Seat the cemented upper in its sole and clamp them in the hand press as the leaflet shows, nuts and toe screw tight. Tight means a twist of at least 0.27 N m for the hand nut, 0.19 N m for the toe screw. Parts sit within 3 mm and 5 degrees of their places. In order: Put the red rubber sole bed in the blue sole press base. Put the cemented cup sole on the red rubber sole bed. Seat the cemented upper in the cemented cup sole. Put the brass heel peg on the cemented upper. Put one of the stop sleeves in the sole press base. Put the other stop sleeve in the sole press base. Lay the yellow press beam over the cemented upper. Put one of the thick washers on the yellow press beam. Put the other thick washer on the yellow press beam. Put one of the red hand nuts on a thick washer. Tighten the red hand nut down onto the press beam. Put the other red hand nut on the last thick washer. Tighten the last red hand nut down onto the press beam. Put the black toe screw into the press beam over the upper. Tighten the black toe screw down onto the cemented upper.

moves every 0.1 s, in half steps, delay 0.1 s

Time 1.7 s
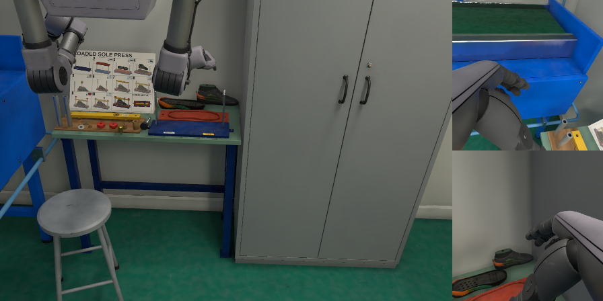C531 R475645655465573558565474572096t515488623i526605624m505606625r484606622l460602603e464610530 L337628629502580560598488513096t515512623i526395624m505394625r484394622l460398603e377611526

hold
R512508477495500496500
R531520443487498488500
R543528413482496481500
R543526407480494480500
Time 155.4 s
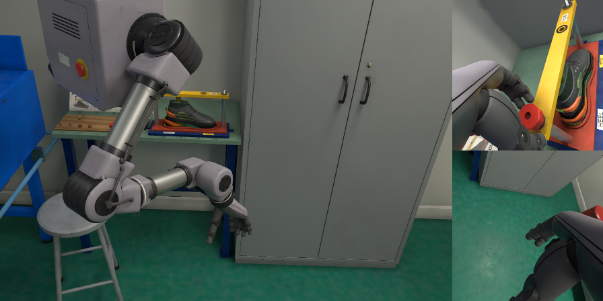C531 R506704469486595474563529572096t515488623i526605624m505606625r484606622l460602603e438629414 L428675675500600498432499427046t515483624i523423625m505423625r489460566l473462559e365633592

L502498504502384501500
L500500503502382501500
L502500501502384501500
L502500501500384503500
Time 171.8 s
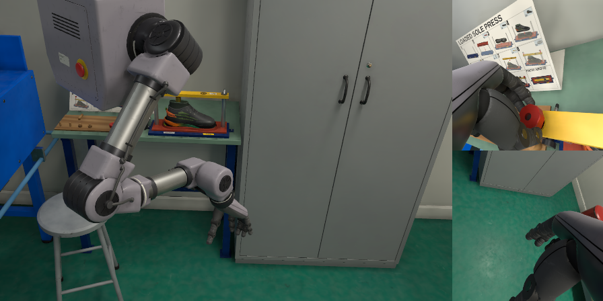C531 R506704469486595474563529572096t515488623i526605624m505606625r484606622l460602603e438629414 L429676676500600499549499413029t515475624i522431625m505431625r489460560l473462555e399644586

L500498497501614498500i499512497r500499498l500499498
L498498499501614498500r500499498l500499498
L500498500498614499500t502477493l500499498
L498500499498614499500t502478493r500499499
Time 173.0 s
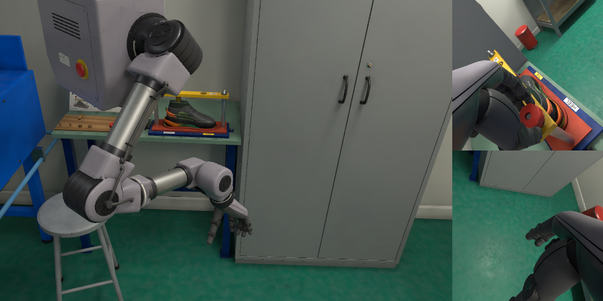C531 R507704469486595474563529572096t515488623i526605624m505606625r484606622l460602603e438629414 L428677676500600501405500530029t515474624i523430625m505431625r488457555l472460551e383622609

L498498499498558503500t501491498i500506499m500505498
L500498497498532503500t500501500i500501500m500501500
Li500499500m500499500
hold
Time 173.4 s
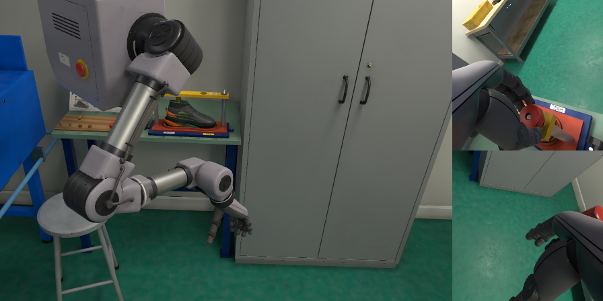C531 R507704469486595474563529572096t515488623i526605624m505606625r484606622l460602603e438629414 L428676676501600500424500565030t515475624i523430625m505430625r488457555l472460551e401611618

L498500499499486502500t500500499i500499500m500499500
L498500499500460500500t500501500i500499500m500499500
L498502499500440500500t500505500i500495500m500495500r500500501
L498502496500426500500t500507501i501494500m500494500r500502505l500501504
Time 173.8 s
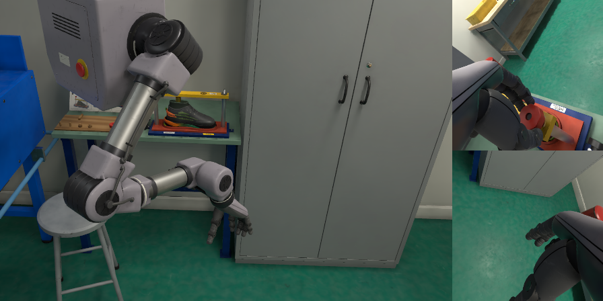C531 R507704469486595474563529572096t515488623i526605624m505606625r484606622l460602603e438629414 L428676676500600500418500557034t515477624i523428625m505428626r488457555l472460551e396616615

L501500498500408500500r500501505
L501500498501392498500t500503500i500498500r500501505l500501504
L502500497500384497500r500501505l500501504
L505500496501386496500r500501505l500501504
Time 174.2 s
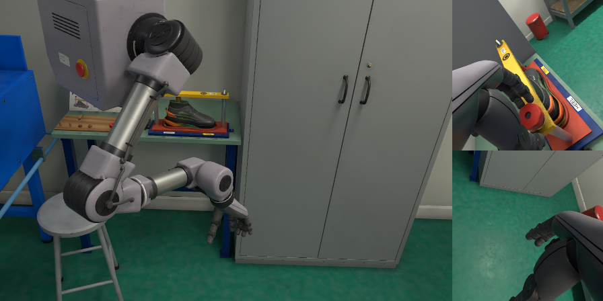C531 R506704469486595474563529572096t515488623i526605624m505606625r484606622l460602603e438629414 L428677676497600500400497498046t515484624i523423625m505423626r488458560l472461554e374625604

L506498499502384497500r500501504l500501504
L506498499502384497500
L504500501502386497500l500501501
L503500502503382500500
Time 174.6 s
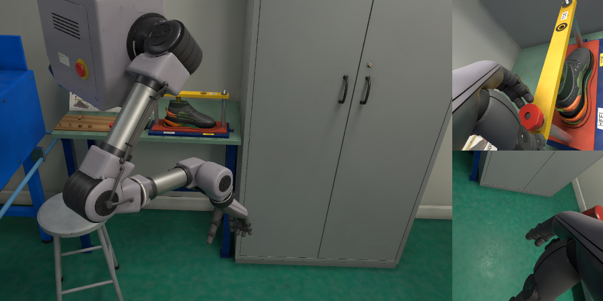C531 R506704469486595474563529572096t515488623i526605624m505606625r484606622l460602603e438629414 L428676675499600499432499427046t515484624i523423625m505422626r489460566l473462559e366633592

L503500502502384501500
L502500504502384501500
L500500503502382501500
L500500503500384503500
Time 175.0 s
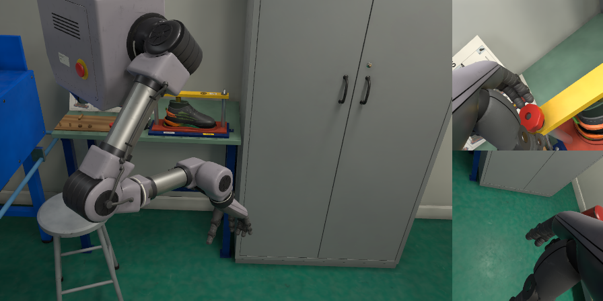C531 R506704469486595473563529572096t515488623i526605624m505606625r484606622l460602603e438629414 L428676676501600499506499400046t515484624i523423625m505422626r489460566l473463559e384644585

L502500501500384503500
L503498502500384503500t500498500i500502500m500503500
L502498501500382503500t500494500i499506500m500506500
L499498502500396503500t500491500i499509500
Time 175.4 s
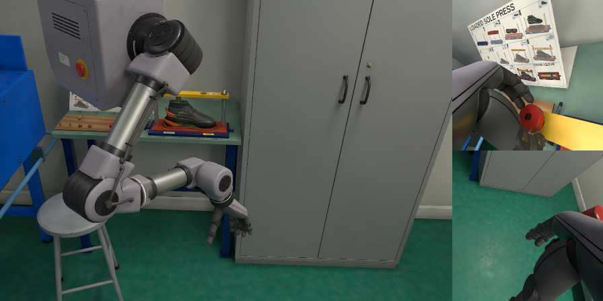C531 R506704469486595474563529572096t515488623i526605624m505606625r484606622l460602603e438629414 L428677676502600500577499436045t515483624i523423625m505423626r489460566l473463559e407641589

L499496502499438504500t500496500i500505500m500506500
Lt500497500i500505500m500506500
L500500497499496502500t501496499i500501500m500503499
Lt502484496i499507498m500506497r500500497l500500498
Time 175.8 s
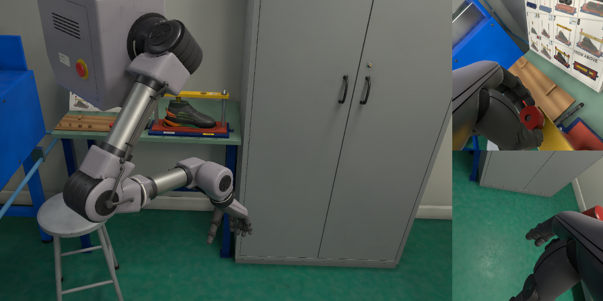C531 R506704469486595474563529572096t515488623i526605624m505606625r484606622l460602603e438629414 L428676677500600501598500479033t515478624i522430625m505430626r489460566l473463559e419632597

Lt502477493i499510497m500509496
Lt502477493m500510496r500500497l500500497
L500500500500502500500t502475493i499512497m500512496r500500497
L500500500500532500500t502472491i499514496m500513495l500500498
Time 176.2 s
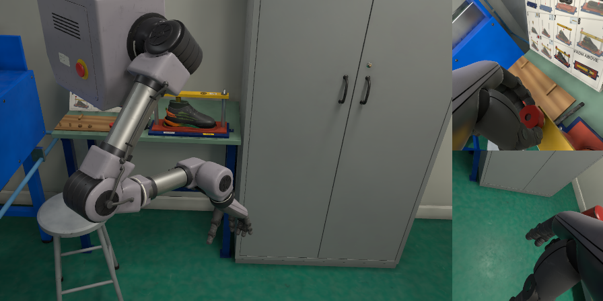C531 R506704469486595474563529572096t515488623i526605624m505606625r484606622l460602603e438629414 L429676676500600500598500479029t515475623i522432625m505431625r489460563l473463557e419632597

L500500500500576500500t502473491r500500497l500500498
L498500499500604500500t502475491i499513496r500499497l500500498
L498500499500614500500t502478493i499511497m500511496l500499498
L498500499500614500500t502480494i499510497m500510496r500499497l500499498
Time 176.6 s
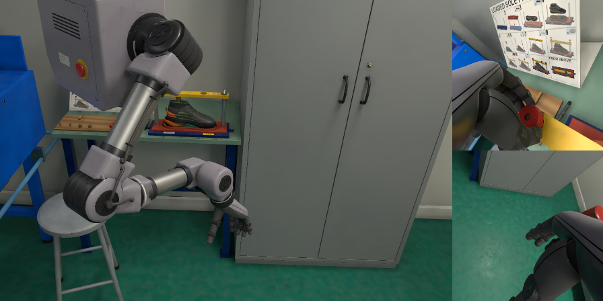C531 R506704469486595474563529572096t515488623i526605624m505606625r484606622l460602603e438629414 L429676676500600500580500439028t515474624i522432625m505431625r489459559l473463555e410640590

L498500499500614500500t501481495i499509498m500509497r500499498l500499498
L498500499501614498500t501482495r500499498l500499498
L498500499500616497500m500508497r500499499
L497500498500616497500i499508498r500499499l500499499
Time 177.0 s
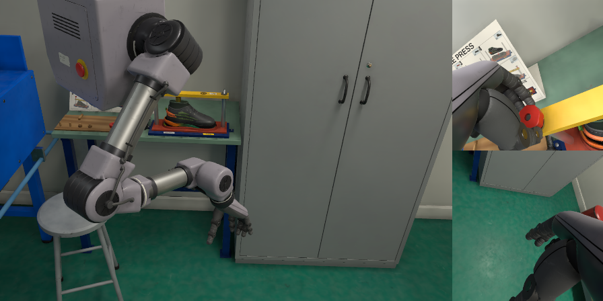C531 R507704469486595474563529572096t515488623i526605624m505606625r484606622l460602603e438629414 L429676676499600500512500401028t515475624i522432625m505431625r488458556l473461552e387644584

L497500498498616499500i499509498l500499499
L497500498498614499500t501481495m500509497
L497500500498614499500t501480494i499511497m500510496
L497500500500612497500
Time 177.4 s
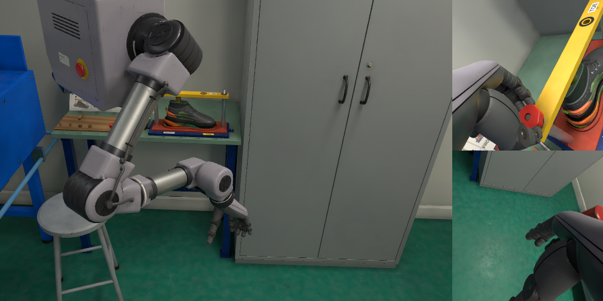C531 R506704469486595474563529572096t515488623i526605624m505606625r484606622l460602603e438629414 L429676676499600500435499424028t515474624i522431625m505431625r488457556l472460551e367635591

L496502502498612499500
L496500502498614499500t501479494m500510497
L496500502498616499500m500511497
L496500502498604499500t500478493
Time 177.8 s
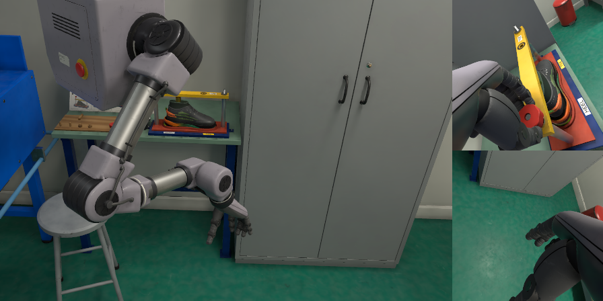C531 R506704469486595474563529572096t515488623i526605624m505606625r484606622l460602603e438629414 L428677676499600500400499492028t515474624i522432625m505431624r488457556l472460551e372626603

L499500502497588500500t500479493i499512497
L499500502499574502500
L500500500499558502500t500489497i500507498m500506498
L500498500499534502500t500499500i500501500m500501500
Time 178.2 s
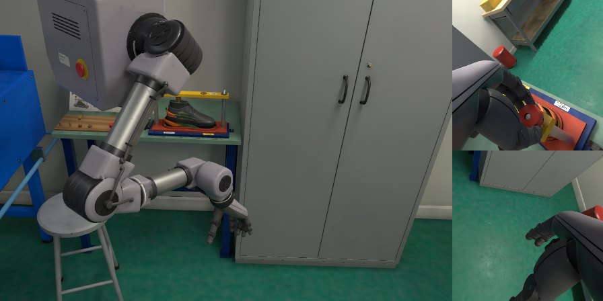C531 R506704469486595474563529572096t515488623i526605624m505606625r484606622l460602603e438629414 L428677676500600501416500554028t515474623i522431625m505430625r488457556l472460551e394617614

Lt500501500i500499500m500499500
hold
L500500500499490502500t500501500i500499500m500499500
L500502500500464500500i500499500m500499500
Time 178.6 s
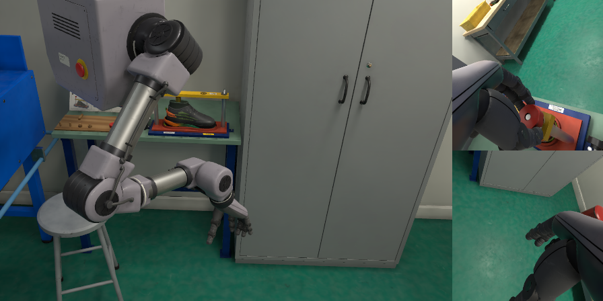C531 R506704469486595474563529572096t515488623i526605624m505606625r484606622l460602603e438629414 L428676676500600500425500566032t516476624i523429625m505429625r488457556l472460551e402611618

L498502499500442500500t500504500i500496500m500496500
L498500496500430500500t500507500i501493500m500494500r500502504l500501504
L500500500500414500500i501493500m500495500r500501505l501502505
L503500500500396497500i500497500m500498500r500501505l501502507
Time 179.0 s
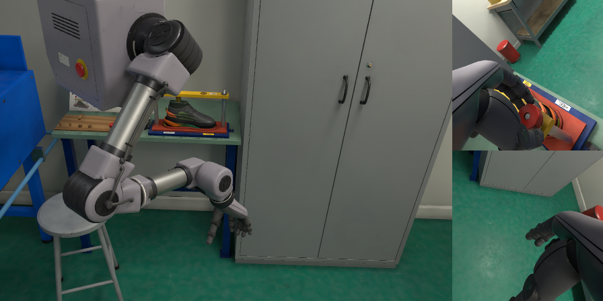C531 R506704469486595474563529572096t515488623i526605624m505606625r484606622l460602603e438629414 L428677676499600500407499537039t516480624i523425625m505425625r488458556l472460551e387621611

L502500497500384497500r500501506
L504500495501384496500i500502500r500501505l500500503
L506500499502384497500i500501500r500501504l500500502
L504500501502384497500
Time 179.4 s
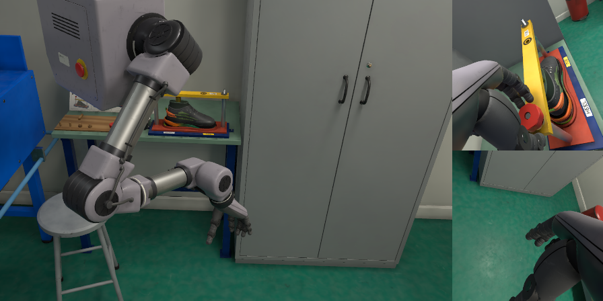C531 R506704469486595474563529572096t515488623i526605624m505606625r484606622l460602603e438629414 L428677676498600499407498463046t515484624i523422625m505423625r489459564l473462558e366628598

L504498501501382498500
L502498501503386500500r500500501
L502500504503384500500
L500502503502384501500
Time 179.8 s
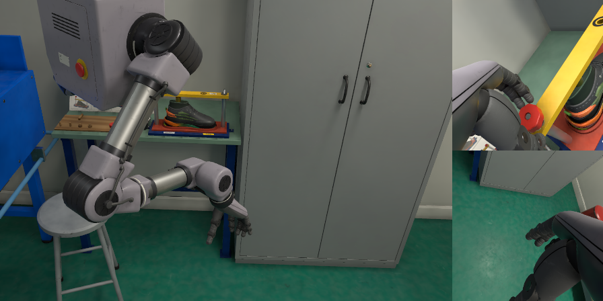C531 R506704469486595474563529572096t515488623i526605624m505606625r484606622l460602603e438629414 L429676676501600499463499407046t516484624i523423625m505423625r489460566l473462559e372639587

L502500504500382503500
L502498504500382503500
L500498503500384503500
L499500502500384503500t499499500i500501500m500502500
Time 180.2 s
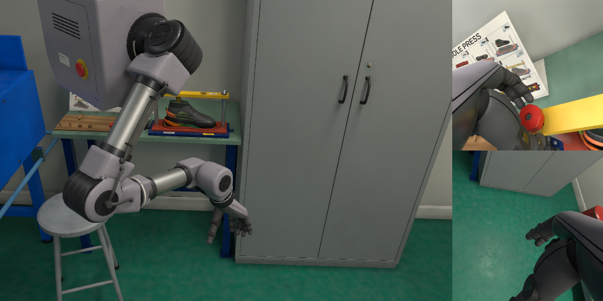C531 R506704469486595473563529572096t515488623i526605624m505606625r484606622l460602603e438629414 L429677676502600500542499409046t516484624i523423625m505423625r489460566l473462559e396644585

L500500500499386504500t499495501i500505500m500505500
L502498501499390504500t500492501i499508500m500505500
L502496501500428503500t500491500i500505500m500505500
L500498500499472502500t500495500i500505500m500505500
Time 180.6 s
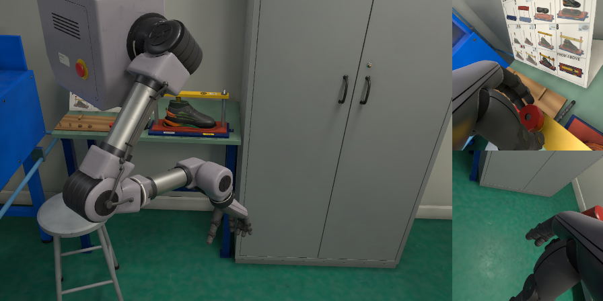C531 R506704469486595474563529572096t515488623i526605624m505606625r484606622l460602603e438629414 L428677676501600500591499458041t515481624i523425625m505426625r489460566l473462559e416635594

Lt500499500i500499500m500501500
L498500499t501485497i499506499m500506498r500500498l500500499
L500500500500508500500t503471490i499513496m500511495r500500497l500500497
L500500500500544500500t502473491i499512497m500511496
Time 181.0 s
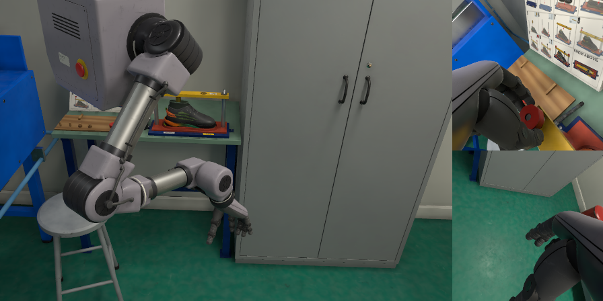C531 R506704469486595474563529572096t515488623i526605624m505606625r484606622l460602603e438629414 L429676676500600500598500479032t515477625i523430625m505430625r489460566l473462559e419632597

L499500502500586500500i499513497m500512496r500500497
L497500500500610500500t503474491i499514496m500513496r500500497l500500498
L498500499502614501500t503472491i499515497l500500498
L498500499503616500500t503473491i499513496m500512496r500500497l500500498
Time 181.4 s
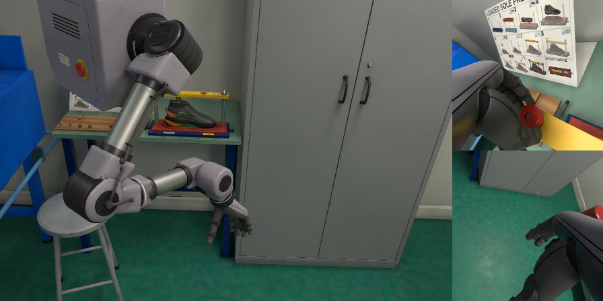C531 R506704469486595474563529572096t515488623i526605624m505606625r484606622l460602603e438629414 L429677676500600499576499435029t515475624i522431625m505431625r489460562l473462556e408641589

L498500499501616498500t503475492i499512497m500510497l500500498
L498500499500616500500t503477493i499511497m500509497r500499497l500499498
L498500499500616500500t502479494i499510498m500508497r500499497l500499498
L500500500498616499500t502480495l500499498
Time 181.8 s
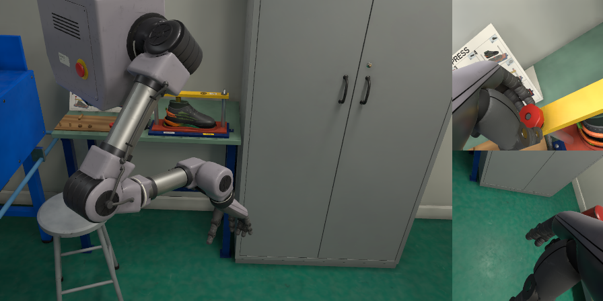C531 R506704469486595474563529572096t515488623i526605624m505606625r484606622l460602603e438629414 L429677676500600500505500400029t515475624i522431625m505431625r488459559l473462554e385644584

L498500499500614497500t501481495i499510498m500508498r500499498
L498500499500614497500i499509498m500507498l500499499
L498500499500616497500t501482495r500498499
L497500500498614499500l500499499
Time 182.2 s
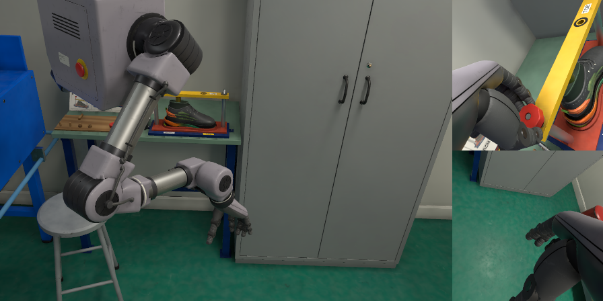C531 R506704469486595474563529572096t515488623i526605624m505606625r484606622l460602603e438629414 L428677676499600500439499421029t515475624i522431625m505431625r488458556l473461552e366634592

L497500500498616499500
L497500500498614499500
L497500500498614499500t502482495
L499500502498600499500t502481495i499511497m500508497
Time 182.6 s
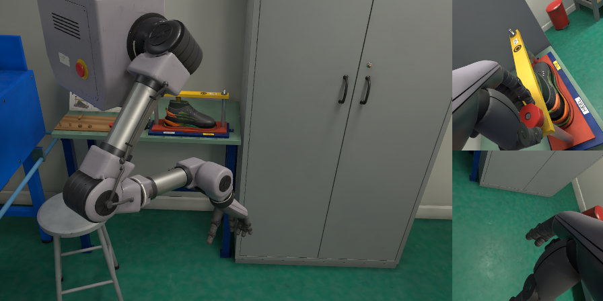C531 R506704469486595474563529572096t515488623i526605624m505606625r484606622l460602603e438629414 L428677676499600500400499499029t515475624i522430625m505431625r488457555l472460551e373625604

L500500500497582500500m500509497
L500500500499570502500t501482495i499511497m500508497
L500500497499552502500t500492498i500505499m500504499
L500498497499526502500t500501500i500500501m500500501
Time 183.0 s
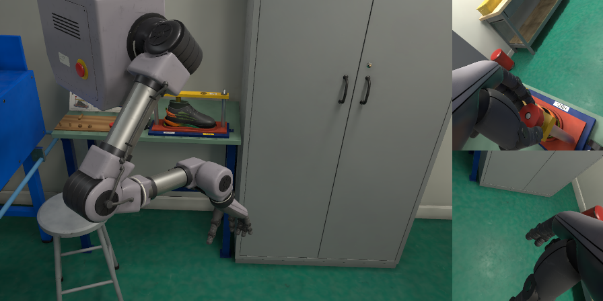C531 R506704469486595474563529572096t515488623i526605624m505606625r484606622l460602603e438629414 L428677676501600500418500557029t516475624i523430625m505431625r488457555l472460551e397615615

Li500499500m500499500
Li500499500m500499500
L500502500502482501500t501500500i500499500m500499500
L500500500502458501500t500501500i500498500m500498500
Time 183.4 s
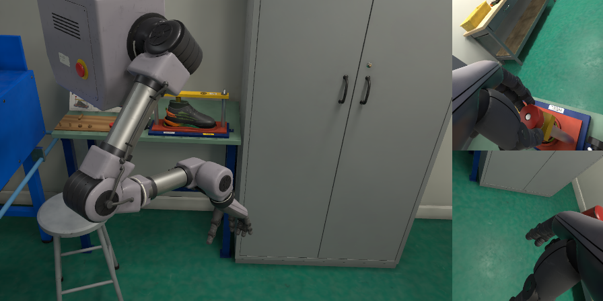C531 R506704469486595474563529572096t515488623i526605624m505606625r484606622l460602603e438629414 L428677676500600500425500566033t515477624i523429626m505429625r488457555l472460551e403611618

L498502496500442500500t500506500i501494500m500494500r500501502l500501501
L500500497498430499500t500507500r500502505l500501504
L500500500500410500500t500505500r500503506
L501500498501394498500r500502507l500501505
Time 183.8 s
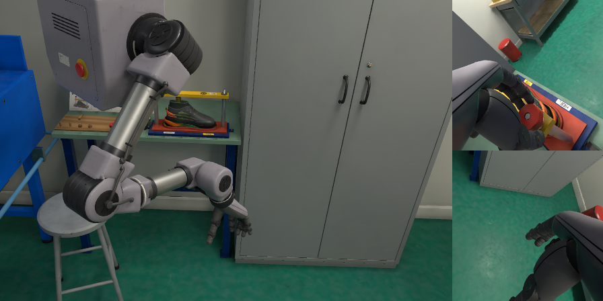C531 R506704469486595474563529572096t515488623i526605624m505606625r484606622l460602603e438629414 L428677676499600500406499534042t516482624i523424626m505424625r488458557l473461552e386622611

L504500495501384496500t499500500r500501505l500501505
L505500496501386496500r500500504
L506498499501384496500
L506498499502384497500l500500501
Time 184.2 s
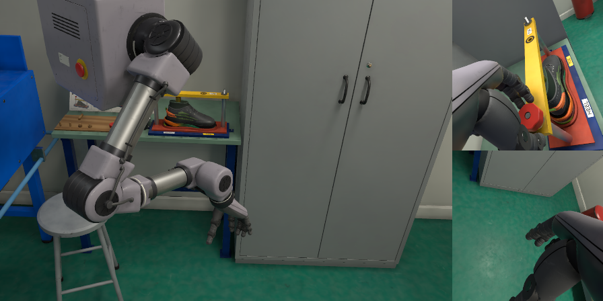C531 R506704469486595474563529572096t515488623i526605624m505606625r484606622l460602603e438629414 L428677676498600499409498460046t515483624i523423626m505423625r489460565l473462558e366628598

L504500501504384498500
L503500502503382500500
L503498502502384501500
L502498501502384501500
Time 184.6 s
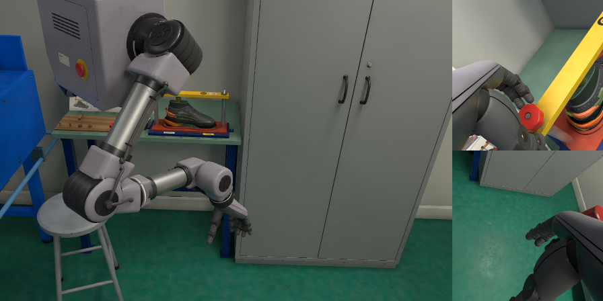C531 R506704469486595473563529572096t515488623i526605624m505606625r484606622l460602603e438629414 L428677676501600499467499406046t515483624i523423626m505423625r489460566l473462559e373640587

L502500501502384501500
L502500501500384503500
L502500504500384503500
L502498504500384503500t500497500i500503500m500503500
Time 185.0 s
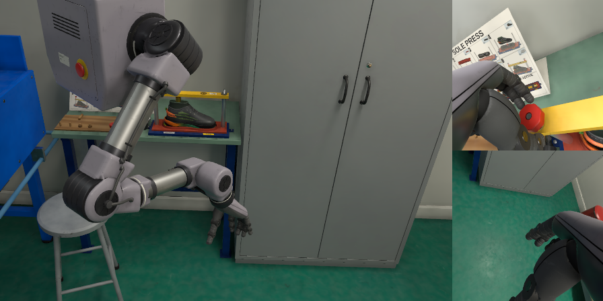C531 R506704469486595473563529572096t515488623i526605624m505606625r484606622l460602603e438629414 L428677676502600499545499411046t515483624i523423626m505423625r489460566l473462559e397644585

L500500503500384503500t500495500i499505500m500505500
L500498500500396503500t500495500i499506500m500505500
L500496500500436503500t500495500i499506500m500505500
L498498499499476502500t500496500i499506500m500505500
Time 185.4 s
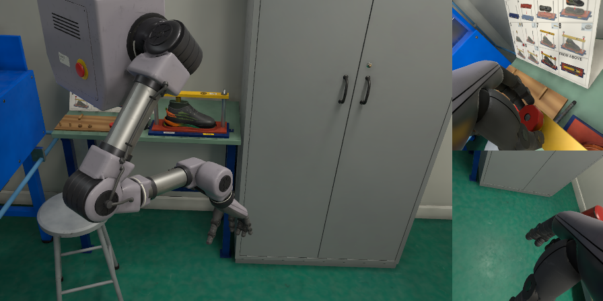C531 R506704469486595474563529572096t515488623i526605624m505606625r484606622l460602603e438629414 L429677677501600501595499469037t515479624i523427626m505427625r489460566l473462559e416635595

Lt500496500i499506500m500505500
Lt500498499i500502499m500501499
L501500498500514500500t501483495i499509497m500507497r500500499l500500499
L501502498500548500500t503469489i499515495m500514494r500500497l500500497
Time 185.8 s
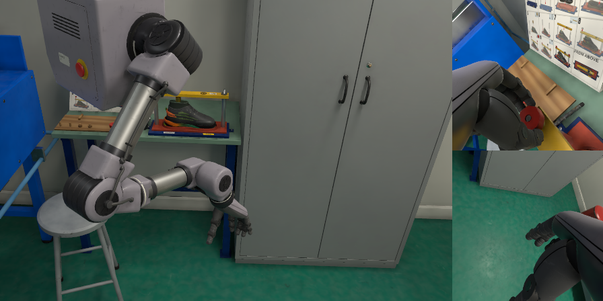C531 R506704469486595474563529572096t515488623i526605624m505606625r484606622l460602603e438629414 L428677677500600501598500479032t515478625i522431626m505431626r489460566l473462559e419632597

L501502498500582500500t504462485i498520494m500518493
L500500497500598500500i498520494m500518493r500500497
L500500497500604500500m500519493r500500497l500500498
L498500499500604500500i498520493l500500498
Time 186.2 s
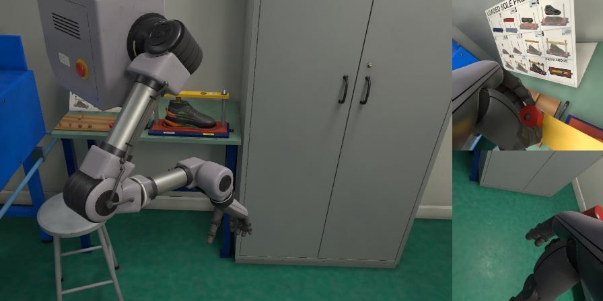C531 R506704469486595474563529572096t515488623i526605624m505606625r484606622l460602603e438629414 L429677676500600500577500436027t516474624i522432625m505431625r489460563l473462556e409641589

L498500499500606500500r500500497l500500498
L497500498500604500500t503464485r500499497l500499498
L498500496501602498500
L498500496501604498500r500499498l500499498
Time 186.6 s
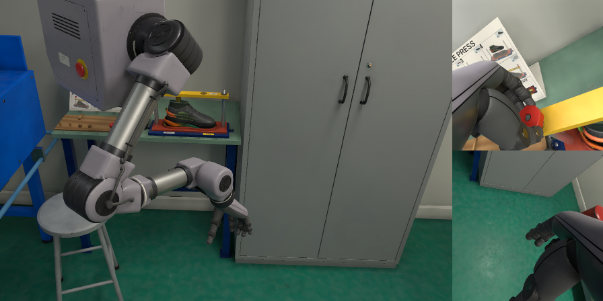C531 R506704469486595474563529572096t515488623i526605624m505606625r484606622l460602603e438629414 L429677676500600499515500401027t517474624i522433625m505432625r488459559l473462554e388644584

L498500499498604499500
L498500499498604499500t500465485r500499498l500499498
L498500499500604497500
L497500498500604497500t496465485r500499499l500499499
